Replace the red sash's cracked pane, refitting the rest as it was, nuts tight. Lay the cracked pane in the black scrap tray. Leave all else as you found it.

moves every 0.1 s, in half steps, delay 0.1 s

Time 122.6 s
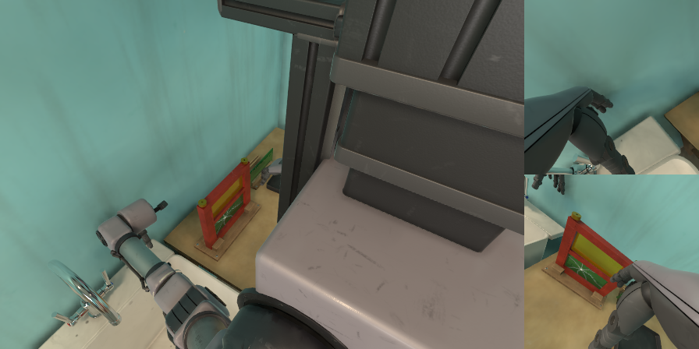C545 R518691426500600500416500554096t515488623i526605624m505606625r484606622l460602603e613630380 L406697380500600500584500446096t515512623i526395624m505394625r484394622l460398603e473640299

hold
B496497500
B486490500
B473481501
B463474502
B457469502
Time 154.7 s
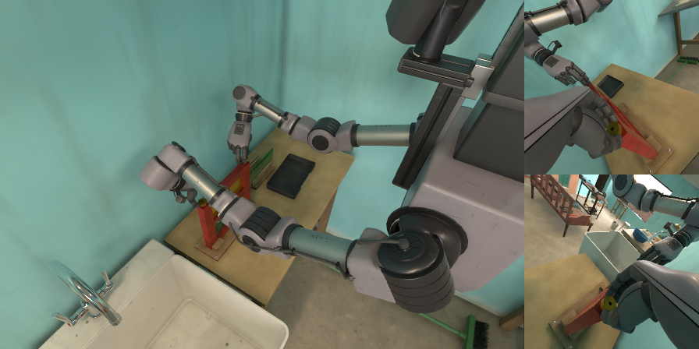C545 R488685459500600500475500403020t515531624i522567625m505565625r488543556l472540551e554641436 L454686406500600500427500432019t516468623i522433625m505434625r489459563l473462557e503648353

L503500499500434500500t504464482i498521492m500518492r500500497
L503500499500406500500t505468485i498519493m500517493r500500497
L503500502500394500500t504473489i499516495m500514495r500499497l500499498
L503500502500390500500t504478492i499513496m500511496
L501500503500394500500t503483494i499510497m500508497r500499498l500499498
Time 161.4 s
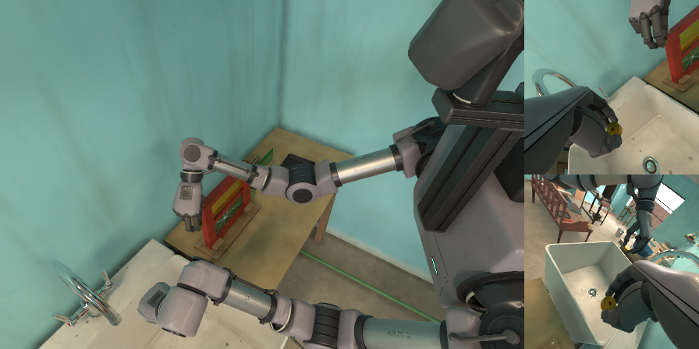C545 R455683382500600500488500401019t515531624i522566625m505565625r488543556l472540551e531649390 L449684317500600500580500440019t515468624i522434625m505434625r488457556l472460551e538670302

hold
hold
hold
hold
hold
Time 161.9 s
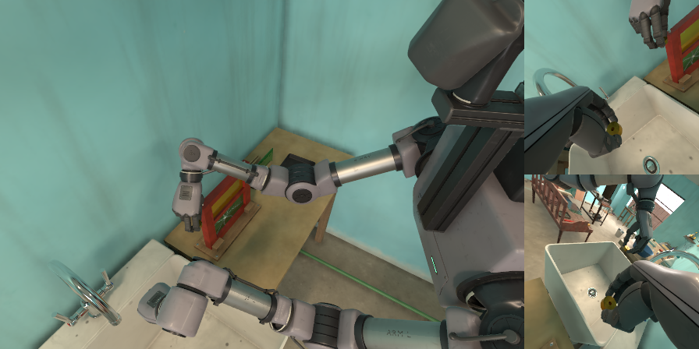C545 R455683383500600500487500401019t515531624i522566625m505565625r488543556l472540551e531649391 L449683318500600500580500439019t515468624i522434625m505434625r488457556l472460551e538670303

R508504507500506500500t502524491i499486496
R518512516500512500500
R538524530500520500500
R551530540500528500500
R559536545500534500500t503525490i499486495m500487494
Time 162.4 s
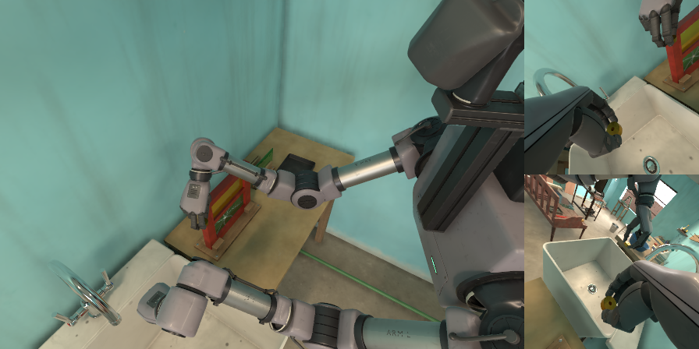C545 R462687389499600500472500404019t515531624i522566625m505565625r488543556l472540551e540662394 L449683318500600500580500439019t515468624i522434625m505434625r488457556l472460551e538670303

R561536546500536500500t503529489i499484495m500485494
R563538550499536497500t504532486i499482494m500484493
R562538549499536497500t504534484i499481493m500483492
R562538549500536500500t505533485
R564538548500536500500i499482494m500483493
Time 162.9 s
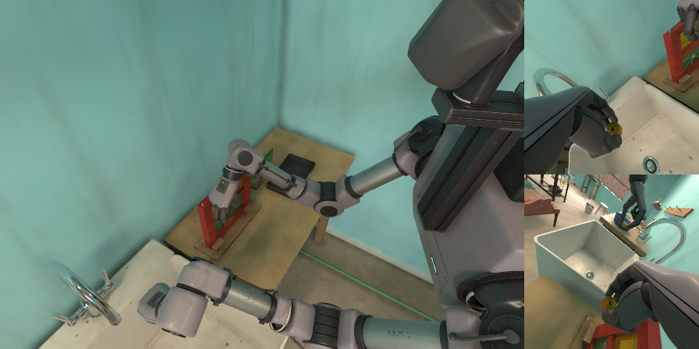C545 R480698401500600500442500419019t514532624i522566625m505565625r488543556l472540551e562680402 L449683318500600500580500439019t515468624i522434625m505434625r488457556l472460551e538670303

R565540551500536500500
R565540551500536500500t505532486m500484493
R567540552500536500500t504531487i499483494
R569540553498536499500
R570540551498536499500t504529488i499484494m500485493
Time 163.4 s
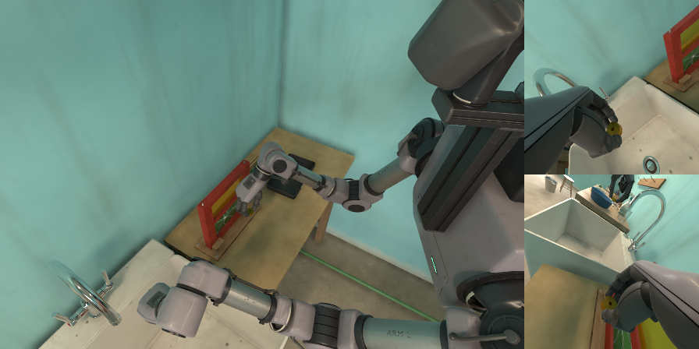C545 R498708415500600500417500444019t514532624i522566625m505565625r488543556l472540551e591688416 L449683318500600500580500439019t515468624i522434625m505434625r488457556l472460551e538670303

R570540554501536498500
R573542553501536498500t504528489i499484495m500486494
R575544554500536500500t504525491i499486496m500487495
R576544555500536500500t504526490
R574542556500536500500
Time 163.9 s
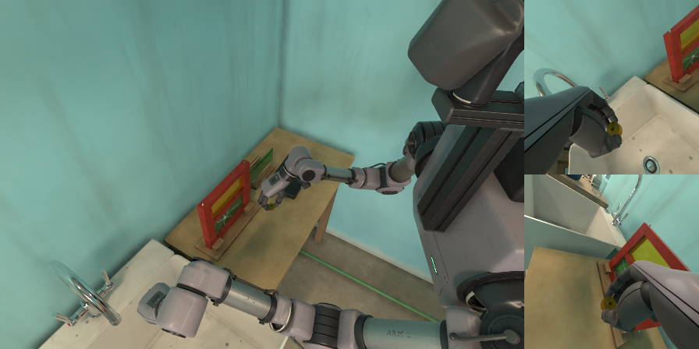C545 R519720430500600500403500475019t515531624i522566625m505564625r488543556l472540551e622681432 L449683318500600500580500439019t515468624i522434625m505434625r488457556l472460551e538670303

R574542556500536500500t503525491m500488495
R575542554500536500500
R575542554502536501500
R572540555502538501500t503523492i499487496m500489495
R570536554500536500500t503526490i499486495m500487494
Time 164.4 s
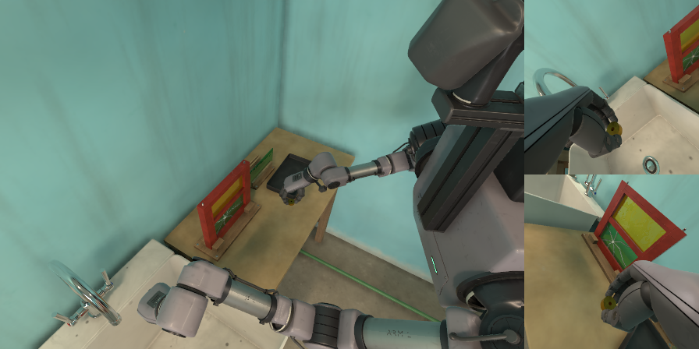C545 R539731445500600500400500509019t515531624i522566625m505565625r488543556l472540551e643665442 L449683318500600500580500439019t515468624i522434625m505434625r488457556l472460551e538670303

R574538556500538500500t504529488i499485495m500486494
R574536556500538500500t503525491i499487496m500488496
R571534552500538500500t504528489i499485495m500487495
R567532552500536500500t503523492i499488497m500489496
R562532549500534500500t503522492i499488496
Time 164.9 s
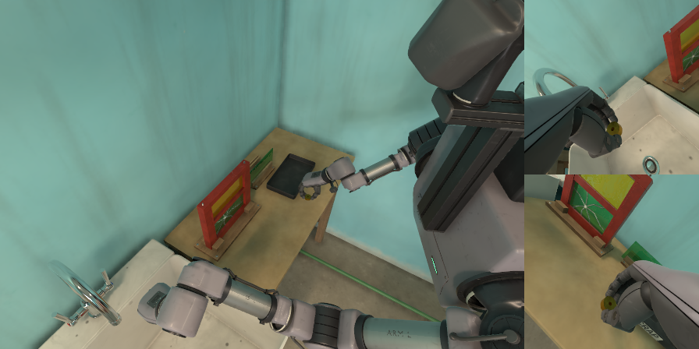C545 R559741459500600500409500542019t515531624i522566625m505564625r488543556l472540551e653653446 L449683318500600500580500439019t515468624i522434625m505434625r488457556l472460551e538670303

R547540538500526500500
R530550523500516500500i499488496m500490495
R511548509500508500500
R502540504t503526490i499486496m500488495
R499530502t504530487i499484494m500486494
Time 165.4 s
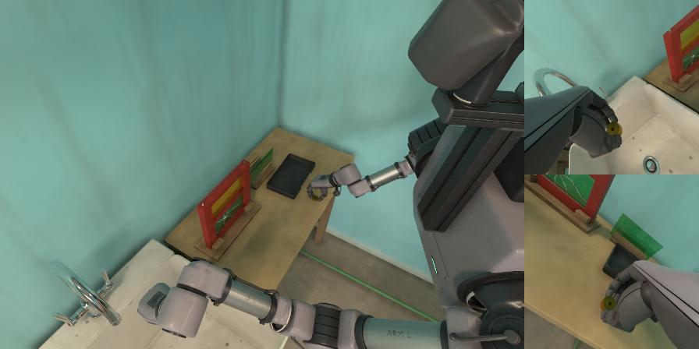C545 R567753465500600500416500554019t515531624i522566625m505564625r488543556l472540551e654660438 L449683318500600500580500439019t515468624i522434625m505434625r488457556l472460551e538670303

R500522500t503525491i499487496m500488496
R500512500t501509498i500495499m500496499
Rt500499500i500501500m500501500
hold
Rt500499500i500501500m500501500
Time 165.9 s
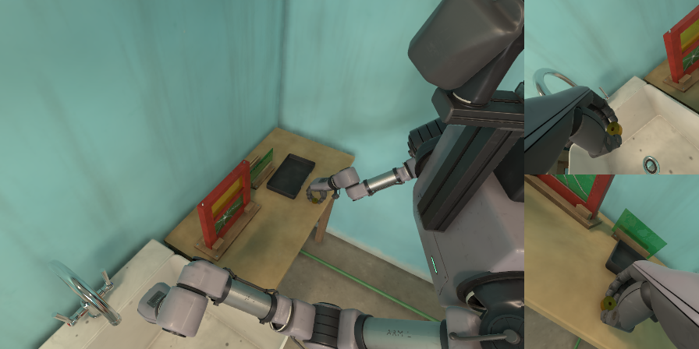C545 R567755465500600500416500554023t515529625i522567625m505566625r488543556l472540551e654663435 L449683318500600500580500439019t515468624i522434625m505434625r488457556l472460551e538670303

Ri500501500m500501500
Rt500498500i500503500m500503500
Rt500492500i501508500m500508500r500499503l500499502 Lt504477491
Rt500489499r500499505l500499504
Rt500492499m500504500r500499505l500499504
Rt500497500i500500501r500499506l500499505
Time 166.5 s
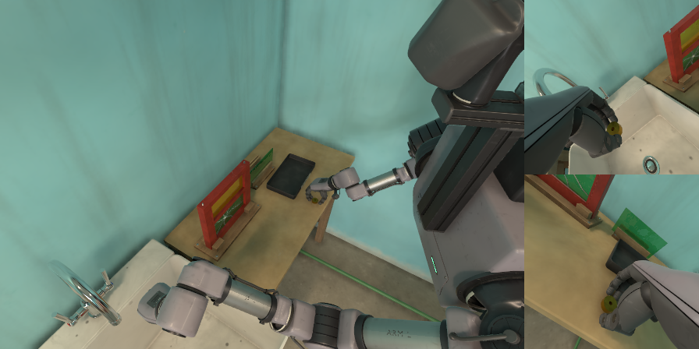C545 R567756465500600500416500554039t515520624i523575625m505573625r488542559l473539553e654664435 L449683318500600500580500439019t515468624i522434625m505434625r488457556l472460551e538670303

Rt500501500i500498500r500499505l500499504
Rr500499504l500499504
Rt500501500
hold
Rr500500501
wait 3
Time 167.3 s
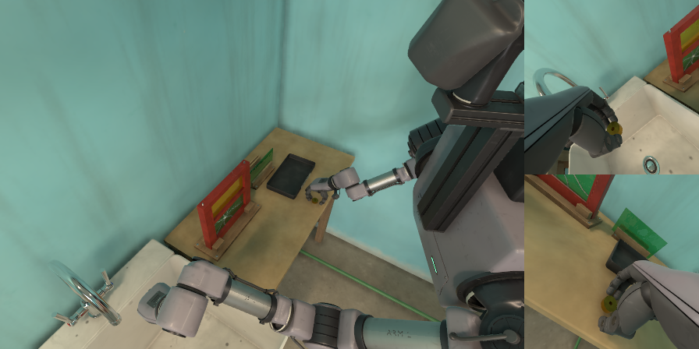C545 R567756465500600500416500554039t515520624i523574625m505573625r489540566l473538559e654664435 L449683318500600500580500439019t516468624i522433625m505434625r488457556l472460551e538670303

hold
R502500501
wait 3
R498488499
R497472501
R493452500
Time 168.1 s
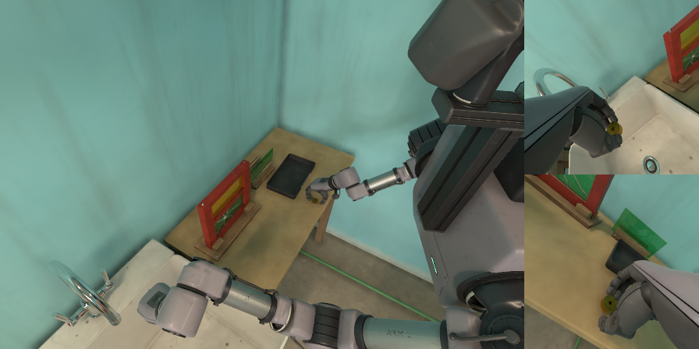C545 R567754465500600500416500554039t515520624i523574625m505573625r489540566l473538559e654661437 L449683318500600500580500439019t516468624i522433625m505434625r488457556l472460551e538670303

R480436495
R454436487 Lt502477491
R431440479500502500500
R418440477
R417438476
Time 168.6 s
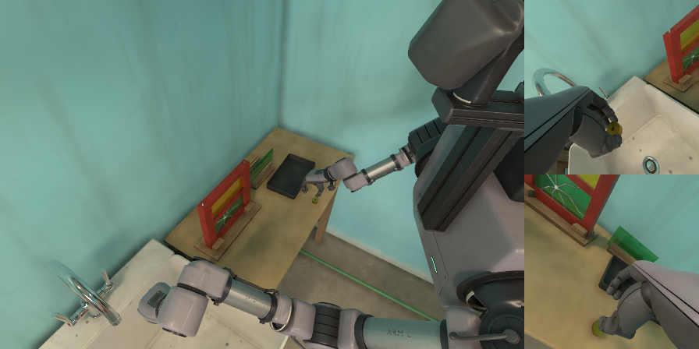C545 R555738462500600500417500555039t515520624i523574625m505573625r489540566l473538559e649656446 L449683318500600500580500439019t515468624i522433625m505434625r488457556l472460551e538670303

R418440477
R420438473
R421434469
R425434469501498498500
R429430467
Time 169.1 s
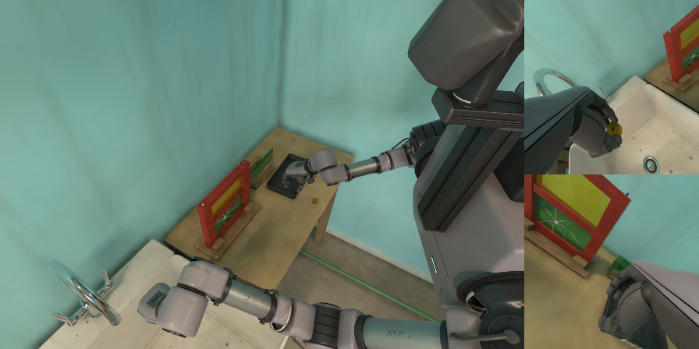C545 R533720455500600500417500555039t515520624i523574625m505573625r489540566l473538559e634671441 L449683318500600500580500439019t515468624i522434625m505434625r488457556l472460551e538670303

R430428465500498500500
R435428465500496500500
R433428464
R430430465502498501500
R426434465500498500500
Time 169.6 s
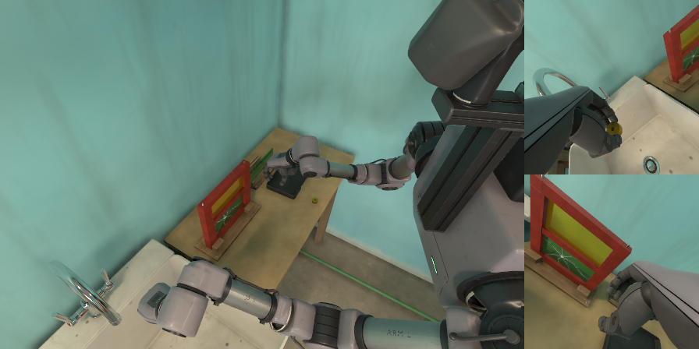C545 R514700446500600500415500553039t515520624i523574625m505573625r489540566l473538559e606686426 L449683318500600500580500439019t515468624i522434625m505434625r488457556l472460551e538670303

R421442469500498500500
R414450469
R408464470
R404474473
R403480474502502501500
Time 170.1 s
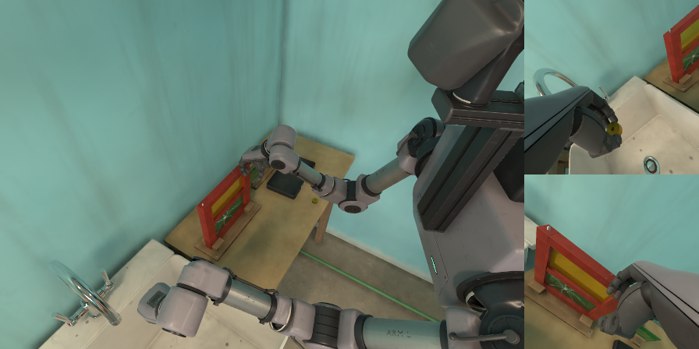C545 R491687438500600500415500552039t515520624i523574625m505573625r489540566l473538559e572685406 L449683318500600500580500439019t515468624i522434625m505434625r488457556l472460551e538670303

R408488478502504501500
R429500483
R452512490t500501500i500499500m500499500
R477530496t500505500i500496500m500495500
R493542500t500508500i499492500m500492500
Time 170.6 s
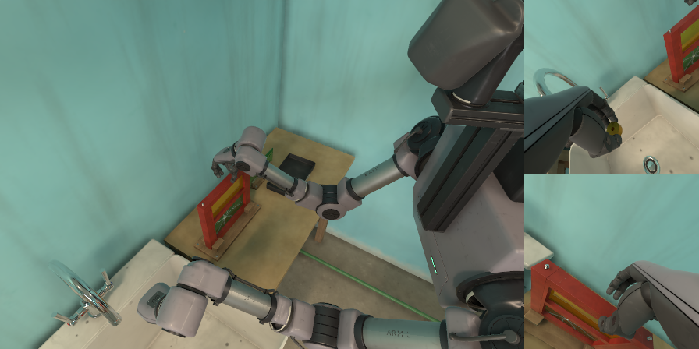C545 R471686433500600501415500553038t515520624i523573625m505573625r489540566l473538559e559679398 L449683318500600500580500439019t515468624i522434625m505434625r488457556l472460551e538670303

R500540500500502500500t500510500i499491500m500495500
R502526501t500499500i500496500m500495500
R499512502t500501500i500501500m500499500
Rt502521494i499492498m500491497r500500498l500500499
Rt505541483i499482494m500483492r500500497l500500497
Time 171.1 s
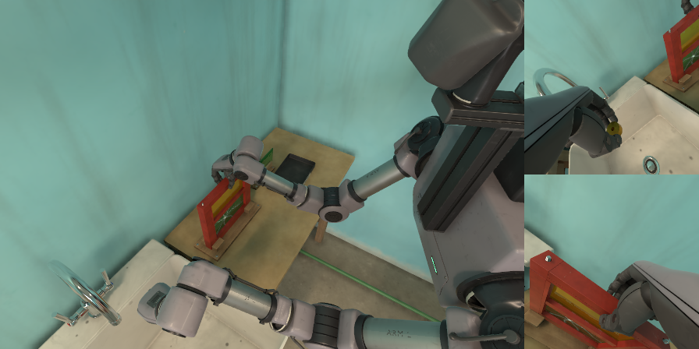C545 R471694433500600501416500554028t515523625i522567625m505566625r489540566l473538559e561680398 L449683318500600500580500439019t515468624i522434625m505434625r488457556l472460551e538670303

Rt507552471i498475489m500476487
R500500500t507549473i498476490r500500497
R499498497i498475490m500476488r500500497l500500498
R500494496t507545476i498476491m500477489l500500498
R503490499t506541480i498479492m500479490r500500497l500500498
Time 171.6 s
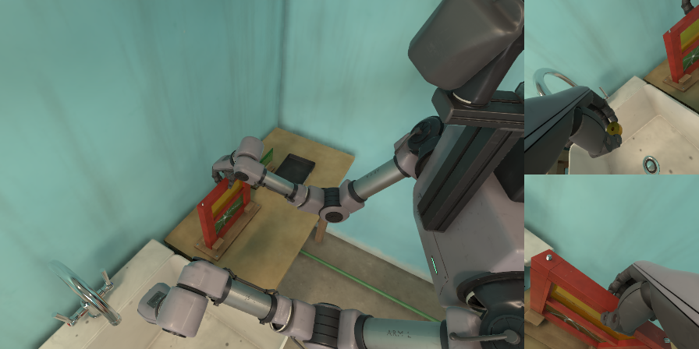C545 R471694433500600501416500554023t514527624i522565625m505566625r489541561l473538555e561680397 L449683318500600500580500439019t515468624i522434625m505434625r488457556l472460551e538670303

R504488505t505536485i498481494m500482492l500501498
R499488502t505531488i499484494m500484493r500501497l500501498
R498488496t504527490i499486495m500486494r500501497l500501498
R500488500t503525492i499486496m500487495l500501498
R502490504t503524492i499487496r500501498
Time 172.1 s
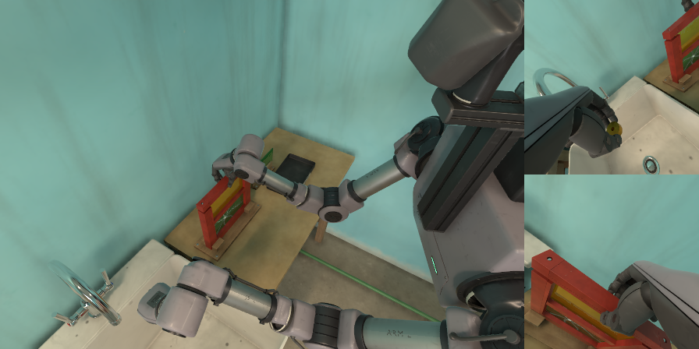C545 R471690432500600501416500554024t515527624i522566625m505566625r488541557l473539552e560680397 L449683318500600500580500439019t515468624i522434625m505434625r488457556l472460551e538670303

R501490503t503527491i499486496m500486495l500501499
R498492499t504528490m500486494r500501499
Rt504529489i499485495m500485494
hold
Rt504530489i499484495
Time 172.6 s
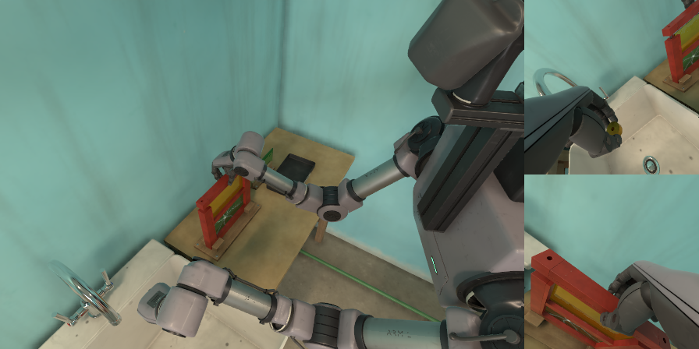C545 R471689433500600501416500554024t515527624i522566625m505566625r488543555l472540551e559679398 L449683318500600500580500439019t515468624i522434625m505434625r488457556l472460551e538670303

Rt504531488m500484493
hold
R499496497
R499492497
R500490500
R502488504
R501488503t504530489m500485494
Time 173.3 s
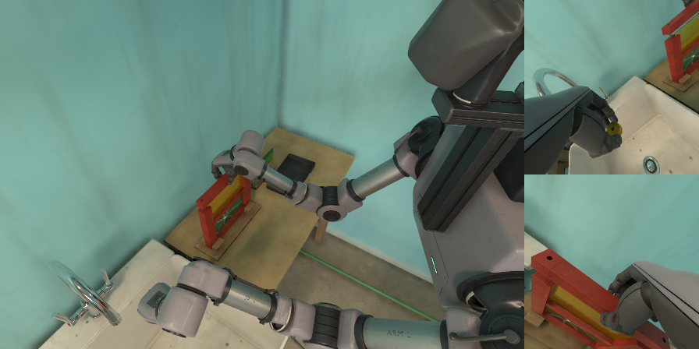C545 R472687433500600501416500554024t515527624i522566625m505566625r488543555l472540551e559679398 L449683318500600500580500439019t515468624i522434625m505434625r488457556l472460551e538670303

R498486499
R499478497
R501470498t504529490i499485495
R504462500
R510460499
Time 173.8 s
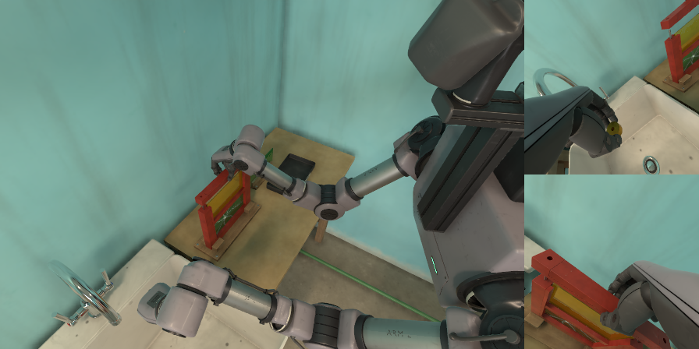C545 R472681432500600501416500554024t515527624i522566625m505566625r488543555l472540551e556677398 L449683318500600500580500439019t515468624i522434625m505434625r488457556l472460551e538670303

R525484497
R541518494
R558548493
R568566492500498500500
R571576491
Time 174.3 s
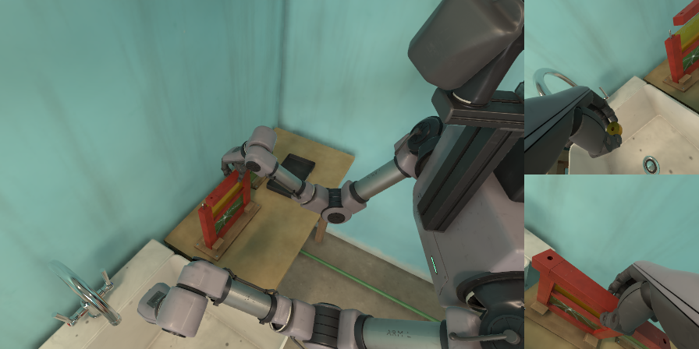C545 R484687431500600501416499554024t515526624i522566625m505565625r488543555l472540551e568684397 L449683318500600500580500439019t515468624i522434625m505434625r488457556l472460551e538670303

R571578491500502500500t504528490i499486495m500486494
R569580495500504500500
R567582498498506499500
R566582502498506499500t503530489i499485495
R563580503500506500500t503531489m500485494
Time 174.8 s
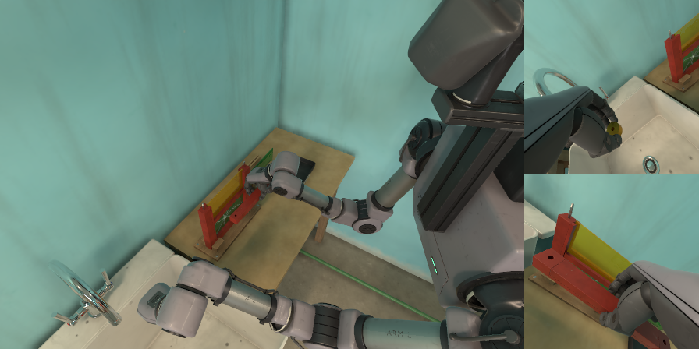C545 R505711429500600501418500557024t515526624i522566625m505565625r488543555l472540551e594693395 L449683318500600500580500439019t515468624i522434625m505434625r488457556l472460551e538670303

R566582502499504502500t503531488i499484495
R567580501m500485493
R569578502500498500500t504531489
R568576499500496500500
R570576500500494500500
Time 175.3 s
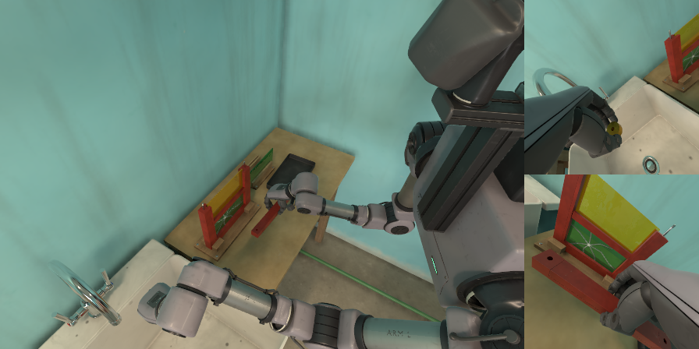C545 R522731429499600500418499557024t515526624i522565625m505565625r488543555l472540551e620693395 L449683318500600500580500439019t515468624i522434625m505434625r488457556l472460551e538670303

R568576499500494500500
R551574500499496502500t503530489i499485495m500486494
R531568500
R514558499500498500500
R504544500
